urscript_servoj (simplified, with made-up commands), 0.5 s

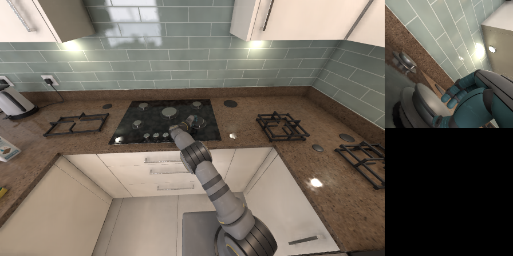R joints -35 61 -16 64 -81 53 122, 697 110 45, 51 -39 -76, 61 -47 64, 22, tips 13 22 104, 18 56 105, 4 56 105. Torso joints 552. Base. Head -3 43. Camera 23 156 619, 73 -4 -68, -5 -100 0
servoj([-0.6065, 1.0581, -0.2862, 1.1256, -1.4223, 0.9325, 2.1241])
rq_move(184)
set_thumb([0.013, 0.022, 0.104])
set_index([0.018, 0.056, 0.105])
set_middle([0.004, 0.056, 0.105])
set_torso([0.552])
set_base([0.000, 0.000, 0.0000])
set_head([-0.0487, 0.7498])

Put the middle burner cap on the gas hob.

servoj([-0.6534, 0.9354, -0.2827, 1.2140, -1.4065, 0.9669, 2.0821])
rq_move(186)
set_thumb([0.013, 0.021, 0.105])
